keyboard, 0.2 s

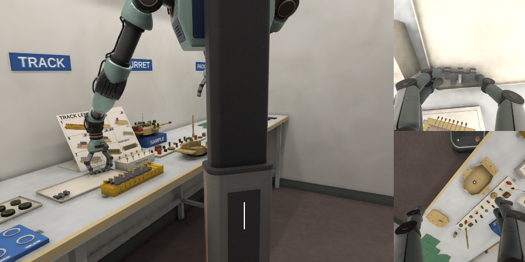R 81 103 1570, 0 100 0, -97 0 -23, 126, tips 0 -75 146, 12 74 147, -12 74 147. L -464 420 1244, 0 100 1, -68 1 -74, 61, tips 0 40 146, 12 -38 147, -12 -39 146. Base. Camera 441, 0 20 98, 100 3 0

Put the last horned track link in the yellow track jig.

L> f1 index 0 -1 0
